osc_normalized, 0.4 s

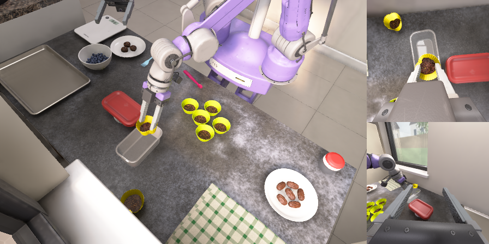R 407 -290 1053, 81 58 -12, 57 -82 -6, 80. L 531 -11 868, 37 0 -93, 0 -100 0, 39. Camera 809 326 1480, -48 -34 -81, -65 76 7

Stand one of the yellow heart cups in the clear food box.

[0.000, 0.000, 0.000, 0.000, 0.000, 0.000, -1.00, 0.034, 0.024, -0.010, -0.004, 0.005, 0.021, -0.06]
